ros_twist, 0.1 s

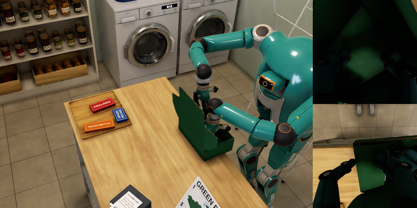R 445 -96 936, 0 8 -100, -2 100 8, 45, tips 0 -29 144, 12 32 145, -12 33 146. L 477 47 869, 0 -1 -100, 70 71 -1, 73, tips 0 46 145, 12 -44 146, -12 -45 146. Base. Camera 1157 926 2044, -32 -69 -65, -91 41 0

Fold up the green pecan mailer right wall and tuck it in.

right_twist: {linear: {x: 0.003, y: -0.009, z: -0.055}, angular: {x: 0.00, y: 0.00, z: 0.00}}
right_gripper: {position: 0.052}
right_thumb: {thumb_x: 0.000, thumb_y: -0.107, thumb_z: 0.026}
right_index: {index_x: 0.000, index_y: 0.068, index_z: 0.018}
right_middle: {middle_x: 0.000, middle_y: 0.061, middle_z: 0.014}
left_twist: {linear: {x: 0.000, y: 0.000, z: 0.000}, angular: {x: 0.00, y: 0.00, z: 0.00}}
left_gripper: {position: 0.072}
left_thumb: {thumb_x: 0.000, thumb_y: -0.010, thumb_z: -0.007}
left_index: {index_x: 0.000, index_y: 0.000, index_z: 0.000}
left_middle: {middle_x: 0.000, middle_y: 0.000, middle_z: 0.000}
cmd_vel: {linear: {x: 0.000, y: 0.000}, angular: {z: 0.00}}
